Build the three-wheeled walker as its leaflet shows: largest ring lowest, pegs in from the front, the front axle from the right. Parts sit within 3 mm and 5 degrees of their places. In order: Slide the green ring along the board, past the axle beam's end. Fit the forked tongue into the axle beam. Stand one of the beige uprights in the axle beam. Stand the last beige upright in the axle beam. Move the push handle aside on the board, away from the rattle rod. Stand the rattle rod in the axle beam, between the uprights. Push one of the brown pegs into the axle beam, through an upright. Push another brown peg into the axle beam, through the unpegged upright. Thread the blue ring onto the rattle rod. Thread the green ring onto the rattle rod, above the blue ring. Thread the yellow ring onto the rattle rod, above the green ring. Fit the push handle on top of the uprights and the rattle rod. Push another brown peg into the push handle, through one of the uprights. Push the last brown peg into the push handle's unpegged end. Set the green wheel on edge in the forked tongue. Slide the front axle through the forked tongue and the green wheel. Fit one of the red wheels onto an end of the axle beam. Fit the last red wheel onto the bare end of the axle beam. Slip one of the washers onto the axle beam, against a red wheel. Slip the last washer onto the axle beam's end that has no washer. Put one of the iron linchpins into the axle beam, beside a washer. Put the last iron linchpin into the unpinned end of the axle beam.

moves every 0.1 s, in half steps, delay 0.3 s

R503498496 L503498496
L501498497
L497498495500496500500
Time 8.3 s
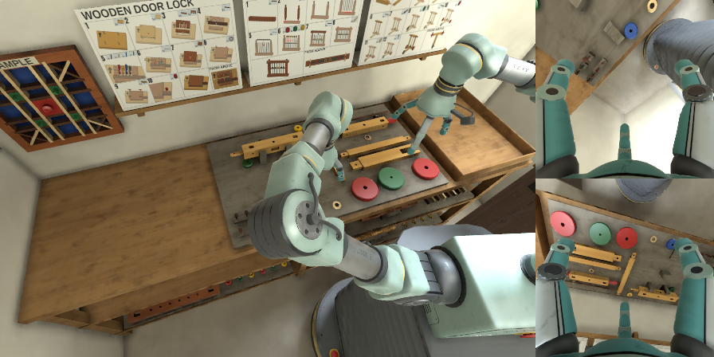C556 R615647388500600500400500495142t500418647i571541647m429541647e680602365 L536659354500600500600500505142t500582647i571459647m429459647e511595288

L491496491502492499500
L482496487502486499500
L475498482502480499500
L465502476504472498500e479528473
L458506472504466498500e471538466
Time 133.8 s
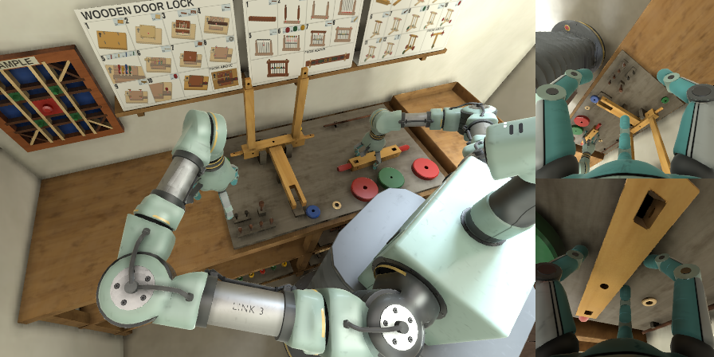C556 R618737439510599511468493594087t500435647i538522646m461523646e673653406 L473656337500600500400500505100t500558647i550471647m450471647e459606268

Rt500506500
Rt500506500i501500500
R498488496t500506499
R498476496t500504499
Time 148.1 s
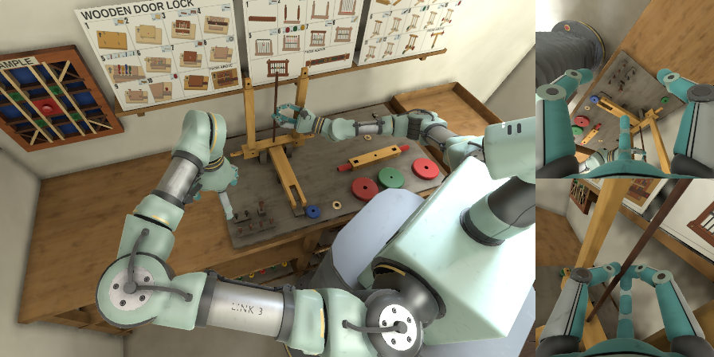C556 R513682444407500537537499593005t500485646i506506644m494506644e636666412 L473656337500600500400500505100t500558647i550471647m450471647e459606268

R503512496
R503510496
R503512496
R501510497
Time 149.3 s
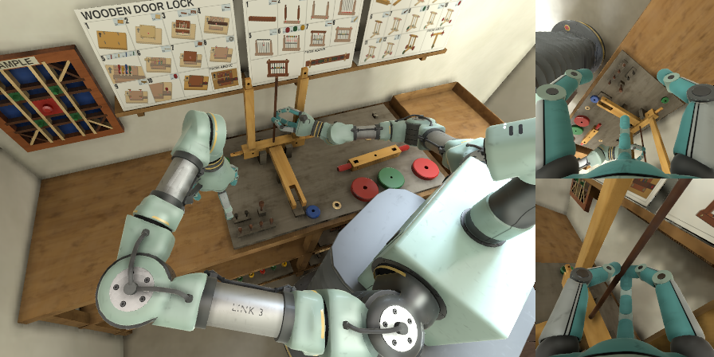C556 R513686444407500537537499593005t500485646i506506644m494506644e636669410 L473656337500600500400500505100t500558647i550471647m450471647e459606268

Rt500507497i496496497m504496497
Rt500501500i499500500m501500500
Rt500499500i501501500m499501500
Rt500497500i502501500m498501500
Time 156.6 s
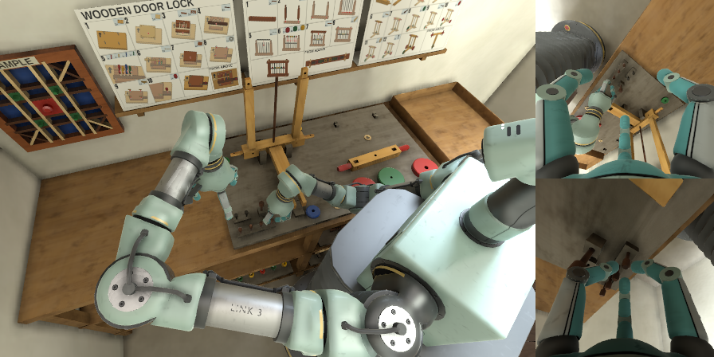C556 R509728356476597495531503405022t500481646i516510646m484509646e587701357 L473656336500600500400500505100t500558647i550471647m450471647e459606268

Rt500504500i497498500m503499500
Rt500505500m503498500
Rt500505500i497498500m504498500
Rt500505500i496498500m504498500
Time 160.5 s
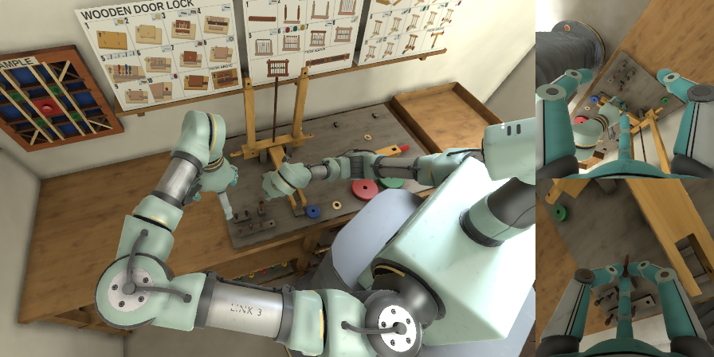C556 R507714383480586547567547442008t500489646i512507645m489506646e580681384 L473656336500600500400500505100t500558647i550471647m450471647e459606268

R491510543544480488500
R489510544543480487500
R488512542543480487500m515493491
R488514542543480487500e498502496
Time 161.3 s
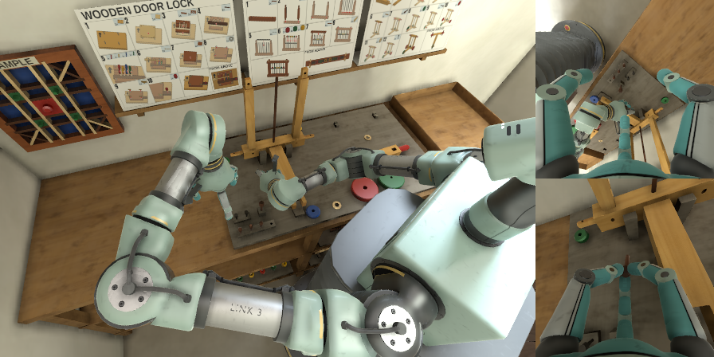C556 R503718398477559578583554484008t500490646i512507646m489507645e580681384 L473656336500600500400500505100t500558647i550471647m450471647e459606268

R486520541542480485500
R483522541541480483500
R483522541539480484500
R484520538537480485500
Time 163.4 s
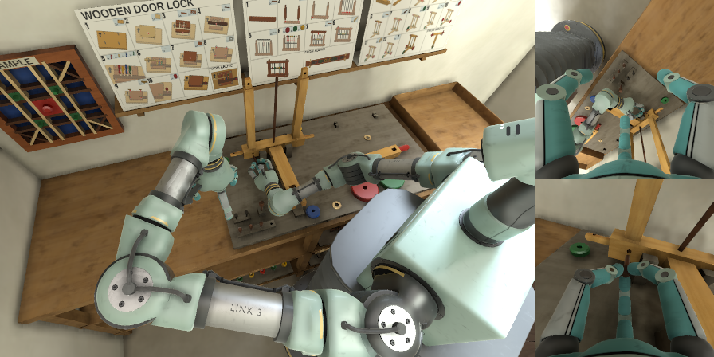C556 R494726417462523590591530530008t500489646i512507646m489506645e579683380 L473656336500600500400500505100t500558647i550471647m450471647e459606268

R499496514
R499496514
R499496519
R504498500
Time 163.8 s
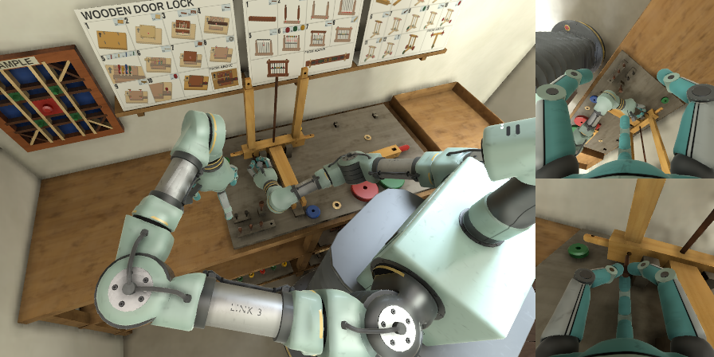C556 R493726418462524590591529530008t500489646i512507645m489506645e578683381 L473656336500600500400500505100t500558647i550471647m450471647e459606268

R505498497500500500500
hold
hold
hold
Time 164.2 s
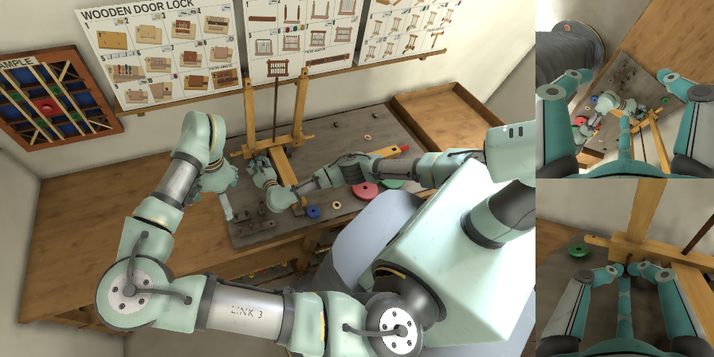C556 R493725419462524590591530530008t500490645i511507645m489506645e578683380 L473656336500600500400500505100t500558647i550471647m450471647e459606269

R505496497
R505496493
R506496490
R506496490
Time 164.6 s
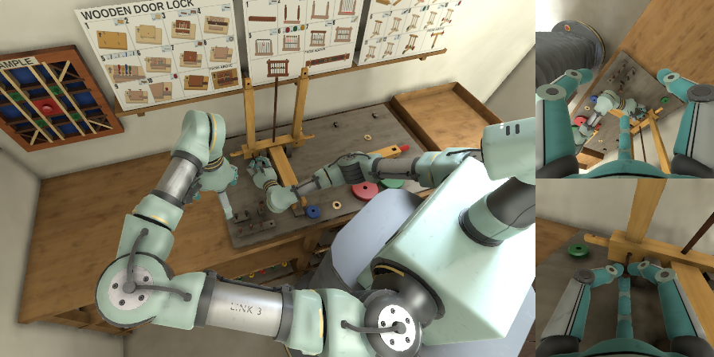C556 R493726419462524589591529530008t500490645i511507645m489506645e579683380 L473656337500600500400500505100t500558647i550471647m450471647e459606268

hold
hold
hold
hold
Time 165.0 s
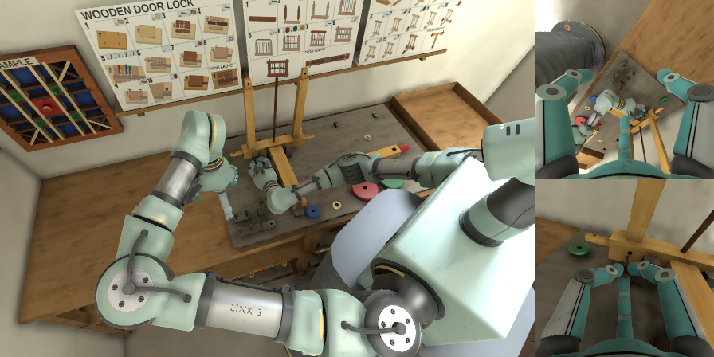C556 R493726417462524589591530530008t500490645i511507645m489506645e579683380 L473656337500600500400500505100t500558647i550471647m450471647e459606268

R504496500
R504492503501502502500
R504492507503504501500
R501492511
R499494512
R499494512
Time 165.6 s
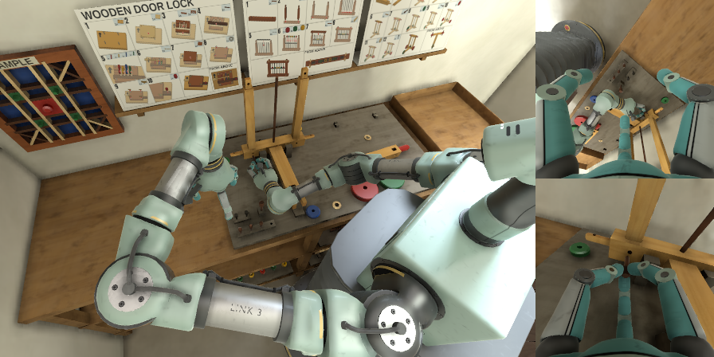C556 R494725417463524590591530530008t500490645i511507645m489506645e579683380 L473656336500600500400500505100t500558647i550471647m450471647e459606268

R498496513
R499496516
R500498521
R504498500
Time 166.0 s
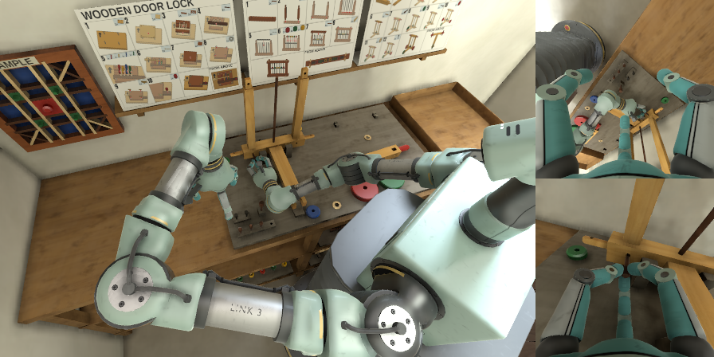C556 R493725419464523590591529529008t500490645i511507645m489506645e578683380 L473656336500600500400500505100t500558647i550471647m450471647e459606268

hold
hold
hold
hold
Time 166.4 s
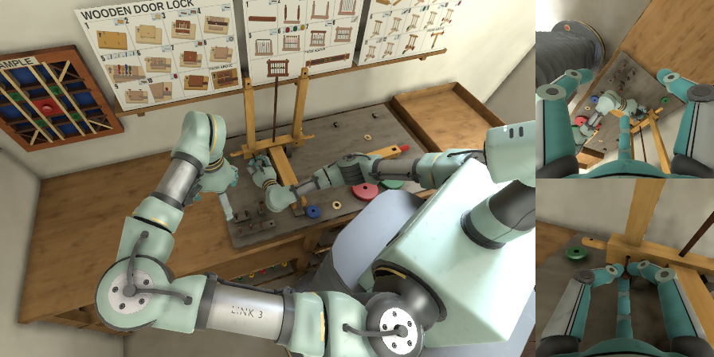C556 R493725420464523590591529529008t500490645i512506645m488504645e578683380 L473656336500600500400500505100t500558647i550471647m450471647e459606269

R507494492
R507496487
R508496485
R508498485
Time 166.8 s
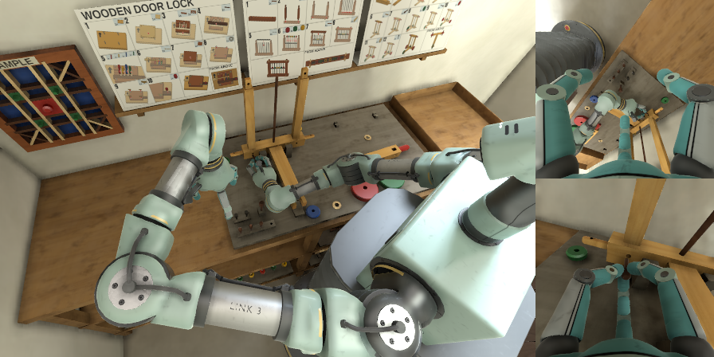C556 R493725419464523590591529529008t500490645i512506645m488504645e578683380 L473656337500600500400500505100t500558647i550471647m450471647e459606268

R507496487
hold
hold
hold
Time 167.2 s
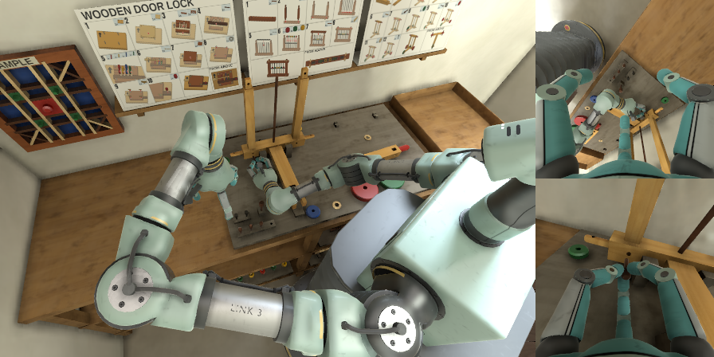C556 R494725417464523590591529529008t500490645i512506645m488504645e579684379 L473656337500600500400500505100t500558647i550471647m450471647e459606268

hold
R503498501
R504500503498500501500
R503504505497500499500
R502504508
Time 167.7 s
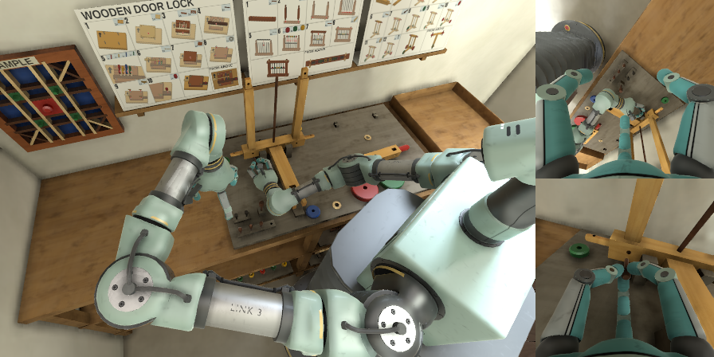C556 R494725416464523590591529529008t500490645i512506645m488504645e579684379 L473656336500600500400500505100t500558647i550471647m450471647e459606268

R501502511
R499498512
R500496513
R499496514
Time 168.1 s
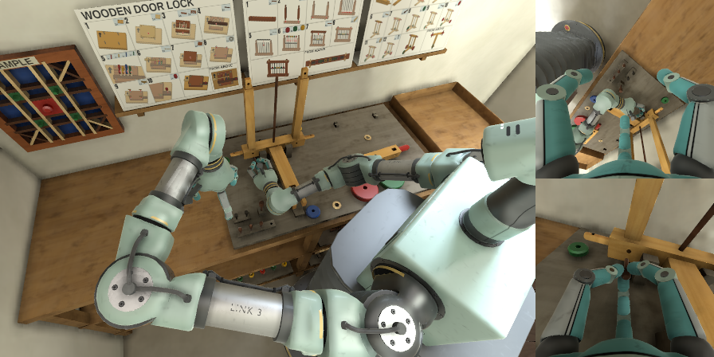C556 R494726417464524590591529529008t500490645i512506645m488504645e579684379 L473656336500600500400500505100t500558647i550471647m450471647e459606268

R500496513
R499496514
R498496513
R498496517
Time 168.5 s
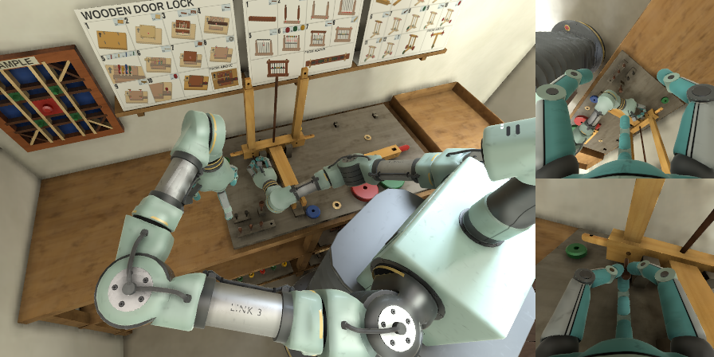C556 R493726420464524590591529529008t500490645i512506645m488504645e578684379 L473656336500600500400500505100t500558647i550471647m450471647e459606268

R504498500
hold
hold
Rt500505498m512496494
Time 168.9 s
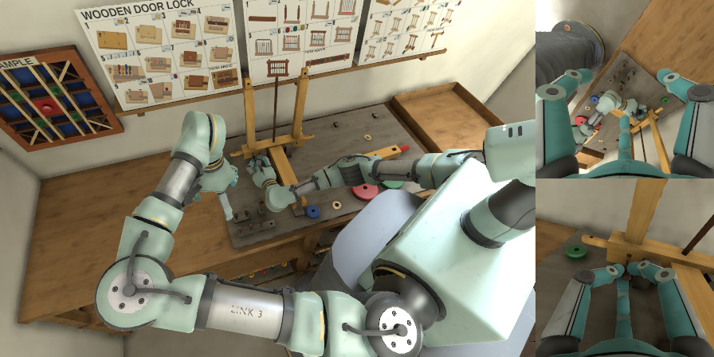C556 R493726421464524590591529529002t500495643i510504644m490502644e578683379 L473656336500600500400500505100t500558647i550471647m450471647e459606268

hold
Rm512495494
Rt500502499i493496496m508497496
Rt500497504i501501503m500502503
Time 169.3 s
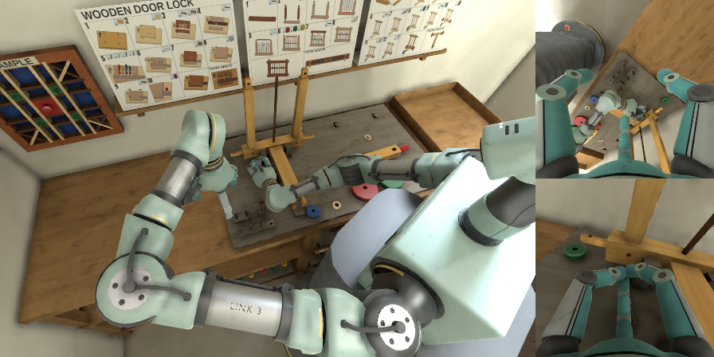C556 R493726420464524590591529529000t500495643i507504643m492503644e578684379 L473656337500600500400500505100t500558647i550471647m450471647e459606268

hold
Rt500499503i499500502m502501502
Rt500502500i497498500m505499500
Rt500503500i496498500m505498500
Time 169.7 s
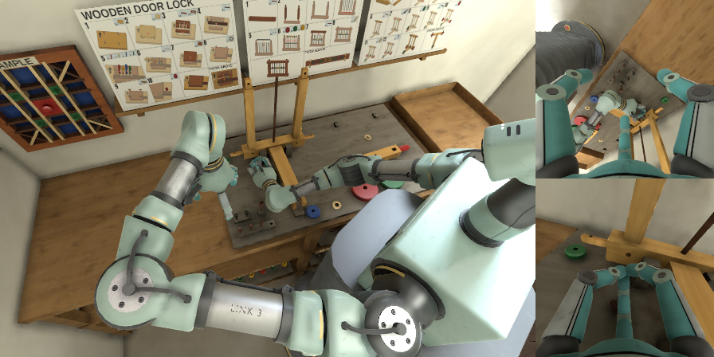C556 R493726420464524590591529529003t500493646i509505646m490505647e578684379 L473656336500600500400500505100t500558647i550471647m450471647e459606268

Rt500502499i498499499m503498498
Rt500505498i494497497m506496496
Ri494496497m507496496
R502480499t500503498i496497497m505497497
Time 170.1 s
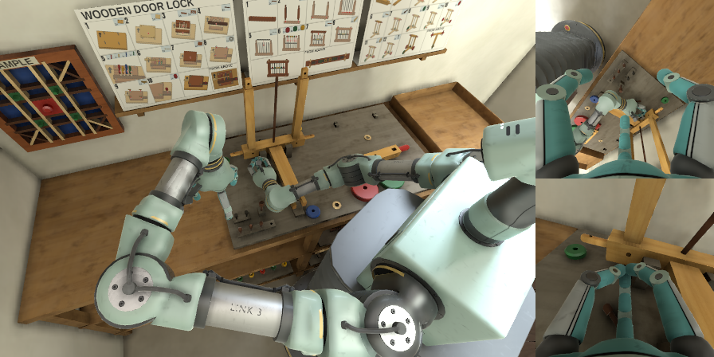C556 R493726420464524590591529529000t500493647i508505648m493505648e578684379 L473656336500600500400500505100t500558647i550471647m450471647e459606268

R502454499t500495500i503501499m498501499
R503426501t500487499i510505499m490505499e504472538
R504410500t500485500i511507500m488506500e505464545
R505418502
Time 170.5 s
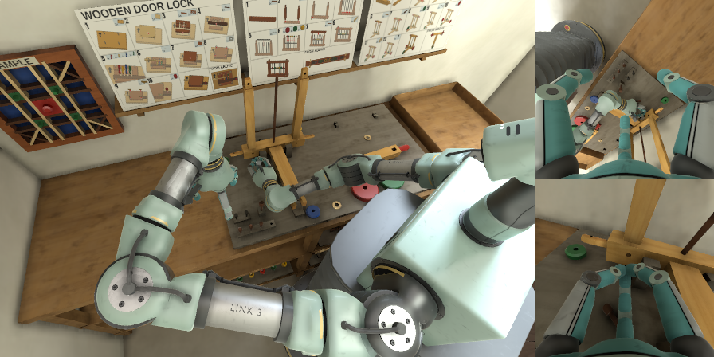C556 R493724420464524590591529529001t500493647i508504646m493505647e578683380 L473656336500600500400500505100t500558647i550471647m450471647e459606268

R504446500
Rt500499500i502501500
R504490498i501500500
hold
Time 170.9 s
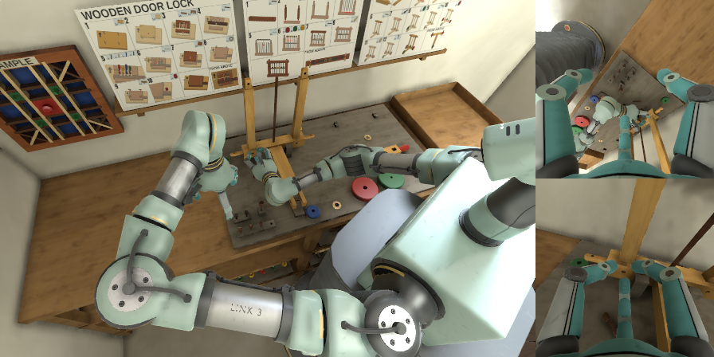C556 R493712420464524590591529529027t500478647i518511646m482510647e580678387 L473656337500600500400500505100t500558647i550471647m450471647e459606268

hold
hold
B501505498
B504513495
B507522491
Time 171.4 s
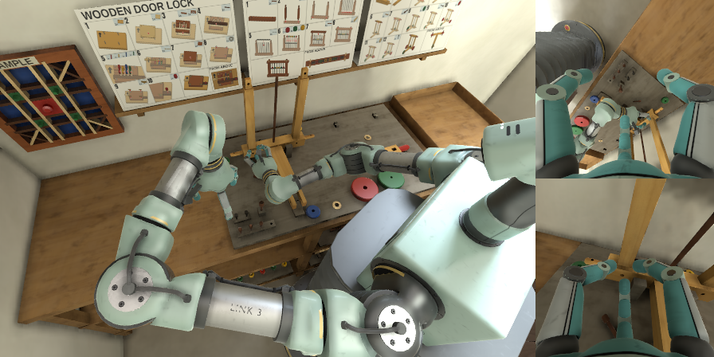C556 R493711420464524590591529529028t500478647i519511646m481511647e580678387 L473656336500600500400500505100t500558647i550471647m450471647e459606268

B510531487
B512540483
B515547480
B517553478
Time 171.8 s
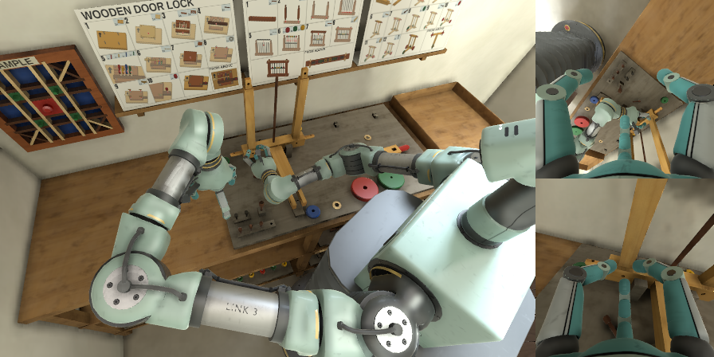C556 R491711420465524591592530527028t500478647i519511646m481511647e574678383 L469655337499600500400499507100t500558647i550471647m450471647e451606268

B519558476
B520562475
B521563474
B521564473
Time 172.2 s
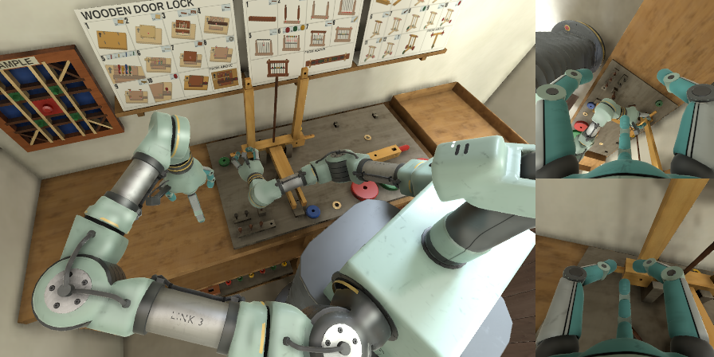C556 R478711416471524593593529522028t500478647i519511646m481511647e560678375 L452656335500600500401500512100t500558647i550471647m450471647e429606268

B520563473
B519561474
B518557476
B517552479
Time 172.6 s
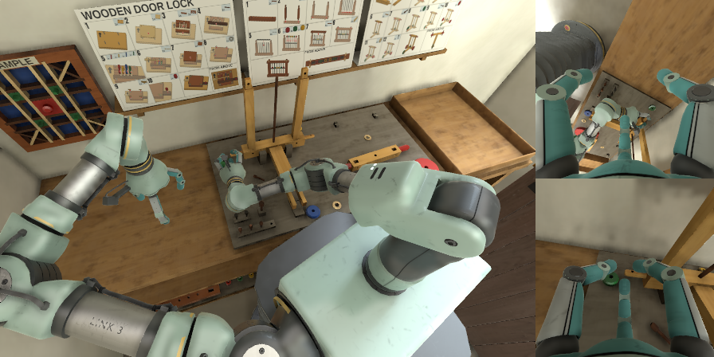C556 R463711414478524595595529515028t500478647i519511646m481511647e542678367 L430656334500600500402500520100t500558647i550471647m450471647e403606269

B515546481
B512539484
B509530487
B507521491
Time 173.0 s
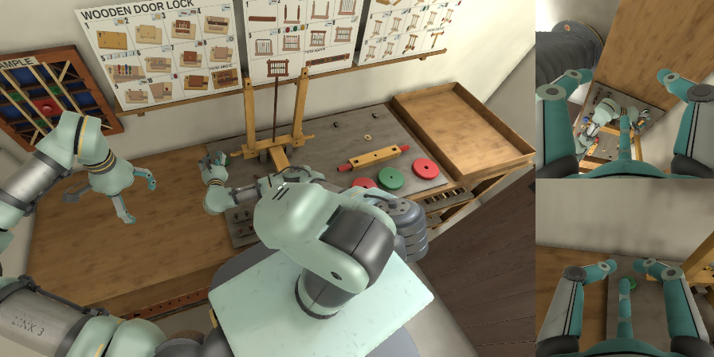C556 R450711412484524596595529508028t500478647i519511646m481511647e526678361 L412656335500600500404500526100t500558647i550471647m450471647e382606272

B504511495
hold
hold
hold
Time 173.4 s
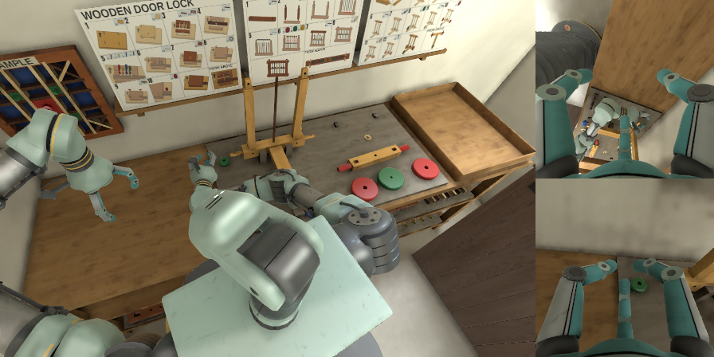C556 R443711412488524596596529505028t500478647i519511646m481511647e519678359 L403656336500600500404500530100t500558647i550471647m450471647e372606274

hold
hold
hold
hold
